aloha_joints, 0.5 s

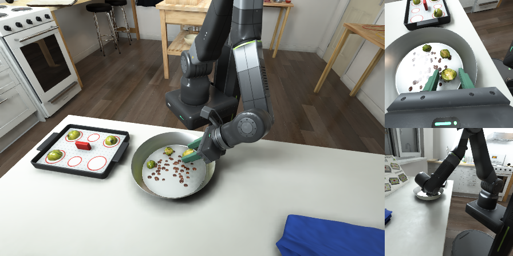R joints -78 46 96 -36 74 150, 313 347 826, 46 -54 -70, -77 -64 0, 48. Torso joints 357. Camera 531 680 1280, -42 -62 -66, -84 54 3
[-1.365, 0.797, 1.672, -0.620, 1.287, 2.612, 0.44, 0.357]

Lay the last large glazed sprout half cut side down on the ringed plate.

[-1.364, 0.801, 1.670, -0.620, 1.286, 2.611, 0.10, 0.357]
